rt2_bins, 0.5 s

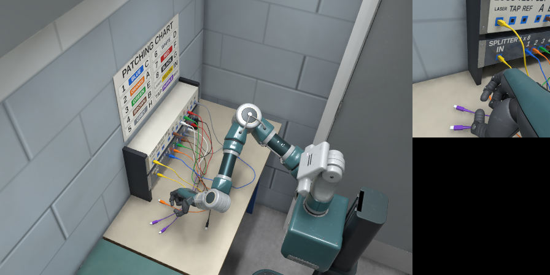R 531 71 116, 43 36 -83, 74 -67 9, 6, tips 17 32 107, 18 62 108, 7 44 74, -10 40 66, -22 39 59. Base. Camera 146 774 1345, 25 -65 -72, -92 -39 4

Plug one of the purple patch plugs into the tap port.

0 128 128 121 128 128 128 239 128 128 128 128 128 128 128 128 128 128 128 128 128 128 128 128 128 128
